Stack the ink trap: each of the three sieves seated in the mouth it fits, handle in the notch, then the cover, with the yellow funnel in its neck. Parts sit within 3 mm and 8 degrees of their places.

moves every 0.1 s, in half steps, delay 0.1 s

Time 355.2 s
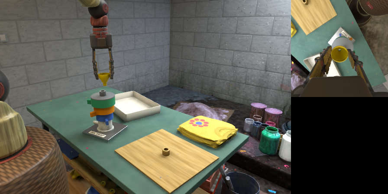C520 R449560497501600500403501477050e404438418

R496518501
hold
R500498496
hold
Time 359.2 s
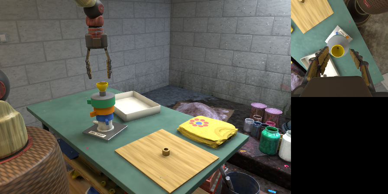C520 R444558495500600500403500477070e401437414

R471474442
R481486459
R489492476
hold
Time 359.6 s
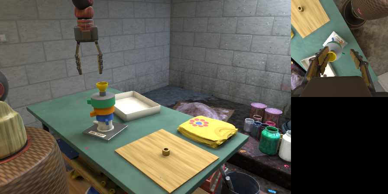C520 R438551484500600501403500477070e394434401

hold
hold
hold
hold
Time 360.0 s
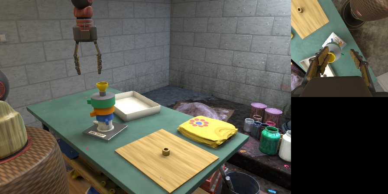C520 R438551483500600500403500477070e393434400

R501496494
hold
hold
hold
hold
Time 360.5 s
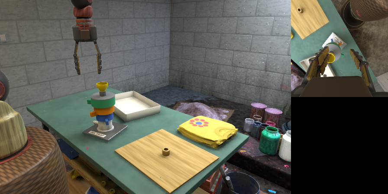C520 R438551483500600500403500477070e393434400

hold
hold
hold
hold
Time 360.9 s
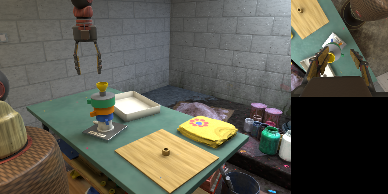C520 R438551483500600500403500477070e393434400

hold
hold
hold
hold
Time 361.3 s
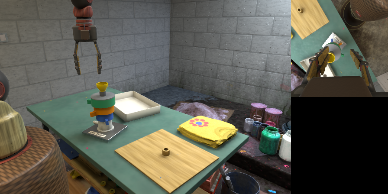C520 R438551483500600500403500477070e393434400

done
